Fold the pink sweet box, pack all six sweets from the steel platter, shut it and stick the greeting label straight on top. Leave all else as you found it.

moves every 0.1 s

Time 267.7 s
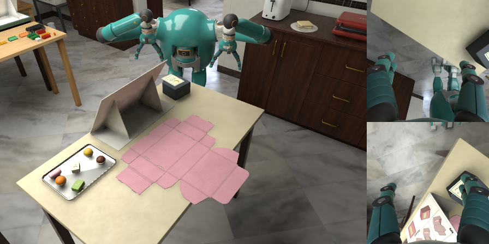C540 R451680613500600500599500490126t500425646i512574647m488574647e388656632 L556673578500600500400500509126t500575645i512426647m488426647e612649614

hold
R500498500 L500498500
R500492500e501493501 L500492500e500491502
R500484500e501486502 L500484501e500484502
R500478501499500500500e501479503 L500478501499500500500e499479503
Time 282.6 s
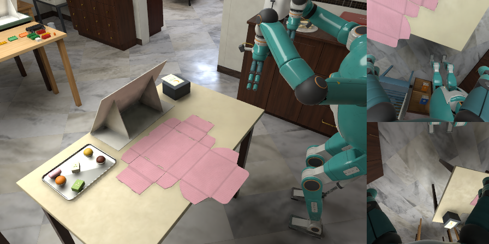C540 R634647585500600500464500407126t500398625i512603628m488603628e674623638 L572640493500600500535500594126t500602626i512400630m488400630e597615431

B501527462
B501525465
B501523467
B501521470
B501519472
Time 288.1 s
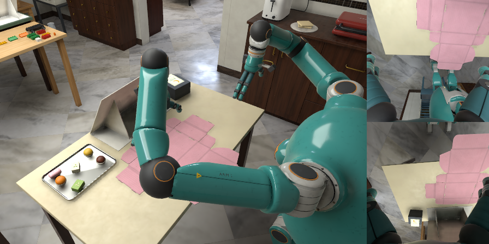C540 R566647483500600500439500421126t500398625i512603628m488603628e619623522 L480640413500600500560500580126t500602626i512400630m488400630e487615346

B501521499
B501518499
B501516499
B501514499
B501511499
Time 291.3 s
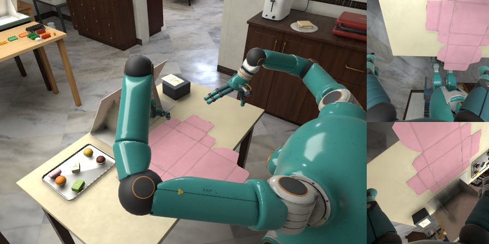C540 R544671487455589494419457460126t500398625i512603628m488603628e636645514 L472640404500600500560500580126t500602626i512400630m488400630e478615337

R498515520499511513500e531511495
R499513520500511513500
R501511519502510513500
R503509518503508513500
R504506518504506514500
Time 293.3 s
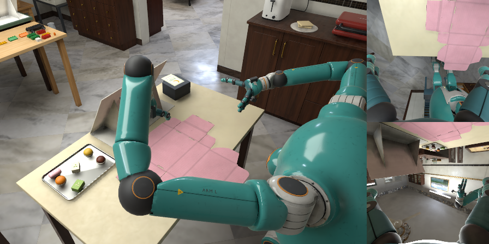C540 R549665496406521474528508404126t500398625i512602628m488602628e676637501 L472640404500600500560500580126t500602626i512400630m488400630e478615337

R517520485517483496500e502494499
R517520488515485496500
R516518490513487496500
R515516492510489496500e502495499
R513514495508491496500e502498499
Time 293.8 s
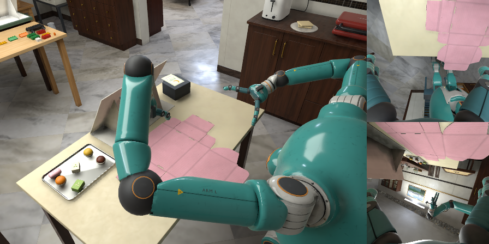C540 R557675489416536459552528419126t500398625i512602628m488602628e678634500 L472640404500600500560500580126t500602626i512400630m488400630e478615337

R510511497506493497500
R507507498504495498500
R504504499
hold
hold
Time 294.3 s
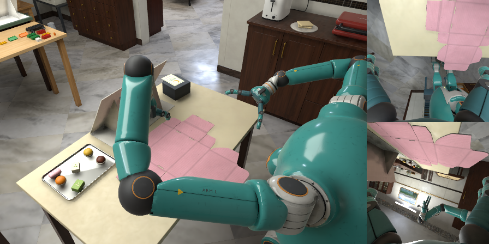C540 R562679487422542454560532427126t500398625i512602628m488602628e678633500 L472640403500600500560500580126t500602626i512400630m488400630e478615337

R503506496494500502500t500502502i500498502m500498502 L498510509501494496500t500498501i500502501m500502501e500499503
R506512492489500505500t500505505i500494504m500494504 L497520517502488492500t500495504i500506503m500506503e500498505
R507514491487501506500 L496524520502486490500t500495504i500506503m500506503e501496504
R507513491487501506500t500505504 L496522520503485490500t500495504i500506503m500506503e501496505
R507513490487501506500t500507505i500495502m500495502 L496522520503485491500t500496504i500506504m500506504
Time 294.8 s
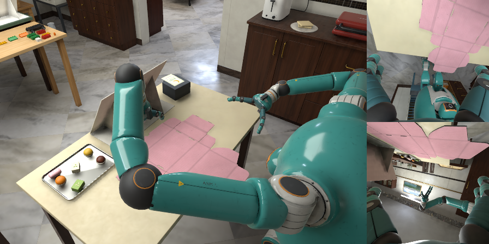C540 R565684484419526448557523422126t500402630i512597632m488597632e682648496 L470649412513599505542490590126t500597630i512407634m488407634e478614340

R507514490487501505500t500507505i500495502m500495502 L496525519503486491500t500496503i500506504m500506504
R507513491487501505500t500505504i500495503m500495503 L496524519503486490500t500496503
R507513491487500505500t500504503i500494504m500494504 L496523519503486490500t500496504i500504503m500504503
R507513491488500505500t500504503i500495504m500495504 L496523519503486491500t500497503i500503503m500503503
R506512492488501505500t500504503i500495504m500495504 L496523520503485491500t500497503i500503503m500503503
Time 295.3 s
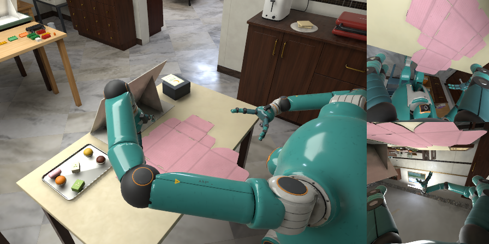C540 R568691479416505446555509417126t500410636i512589637m488589637e685666488 L468662423529595515514480597126t500592635i512414639m488414639e477622345

R506512491488501505500t500503503i500496503m500496503 L496523520503485490500t500494504i500504503m500504503
R506513492489501505500t500503503i500495504m500495504 L496523519503486490500t500494504i500506504m500506504
R506516492490501505500t500504503i500495503m500495503 L497523519502486491500t500494504i500506504m500506504
R505518492490500504500t500506504i500495503m500495503 L497524519502485491500t500496503i500506503m500506503
R504522494492500503500t500507504i500494504m500494504 L497524520503485491500t500496503i500507504m500507504
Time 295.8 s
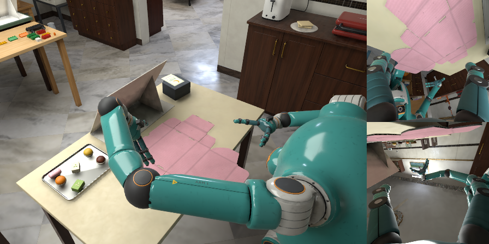C540 R572699474416486448553496415126t500416640i512582642m488582642e685679478 L467675434540587529482477596126t500584640i512421644m488421644e477631351

R502525496495500502500 L496523520503486491500t500496503i500506503m500506503
R501526497497500502500t500505503i500495503m500495503 L496523519503486490500t500495503i500505502m500505502
R501525498498500501500i500493503m500493503 L496524519503485490500t500494503i500506501m500506501
R501516499t500503502i500493502m500493502 L497524519503485491500t500494503i500505500m500505500
Rt500504501 L497523519503486491500t500495502i500504500m500504500
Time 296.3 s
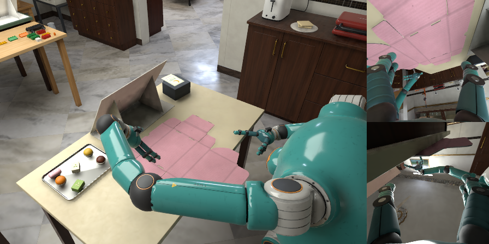C540 R573711473416480449553493415126t500423645i512574646m488574646e681688474 L465688445545577545453478585126t500577644i512430647m488430647e478642356

Rt500504501i500494500m500494500 L497523519502486490500t500495501i500504499m500504499
Rt500504500i500495500m500495500 L497524519502485490500t500495501i500504500m500504500
Rt500503500i500495500m500495500 L497524519503485491500t500495500i500504500m500504500
Rt500505500i500495500m500495500 L497524519503485491500t500495500i500505500m500505500
Rt500505500i500495500m500495500 L497527519503486491500t500496500
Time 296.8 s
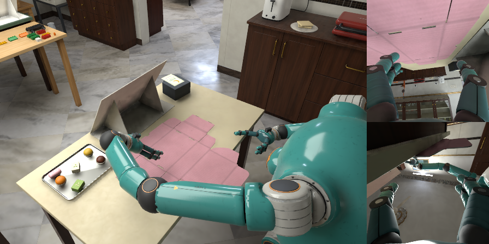C540 R573711473416480449553493415119t500429646i512565647m488565647e681687474 L463701456544566560428486568115t500569646i512436647m488436647e481653361

Rt500504500i500496500m500496500 L498531517502488492500t500496500i500504500m500504500
Rt500504500i500496500m500496500 L499534511501492495500t500496500i500504500m500504500
Rt500504500i500496500m500496500 L499532504t500496500i500504500m500504500
Rt500504500i500496500m500496500 L500520500t500496500i500505500m500505500
Rt500504500i500496500m500496500 Lt500496500i500506501m500505500
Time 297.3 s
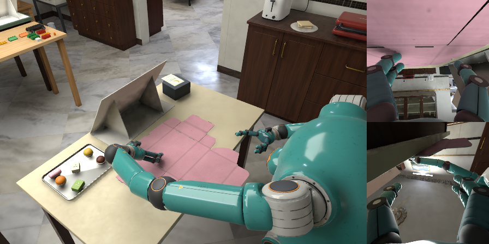C540 R573711473416481449553493415106t500436646i512559647m488559647e681687474 L462713461542561567419492558105t500563646i512440646m488442647e487661369

Rt500504500i500496500m500496500 Lt500496500i500507501m500505500
Rt500504500i500496500m500496500 Lt500496500i500507501m500505500
Rt500504500i500495500m500495500 Lt500497500m500505500
Rt500504500i500495500m500495500 Lt500497499i500508501m500505500
R498500501t500504500i500495500m500495500 L498510500501500504500t500496499i500508501m500505500
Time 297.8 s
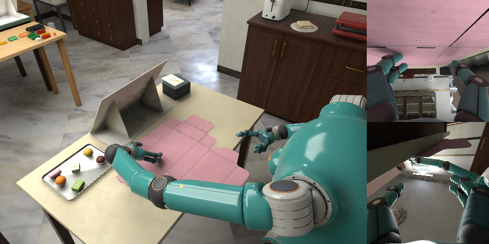C540 R573711473416480449553493415093t500442646i512552647m488552647e681687474 L463714461543561567419494558093t500557646i512443645m488450647e487661369

R498500502t500504500i500495500m500495500 Lt500496500m500505500
Rt500504500i500495500m500495500 Lt500496500i500509502m500505500
Rt500504500i500495500m500495500 Lt500496500m500505500
Rt500504500i500495500m500495500 Lm500505500
Rt500504500i500495500m500495500 Lt500497500i500504502m500505500
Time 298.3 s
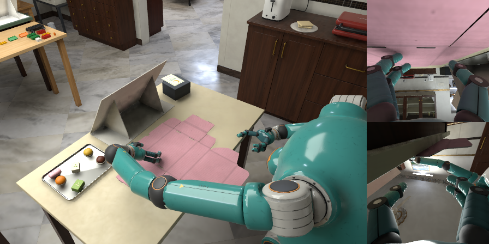C540 R573711473416480449553493415080t500448646i512545647m488545647e681688474 L463714461543561567419494558084t500551645i512442645m488457647e487661369

Rt500504500i500495500m500495500 Lt500497500m500505500
Rt500504500i500495500m500495500 Lt500497500m500505500
Rt500504500i500495500m500495500 Lt500497500i500504501m500505500
Rt500504500i500495500m500495500 Lt500497500m500505500
Rt500504500i500495500m500495500 Lm500505500
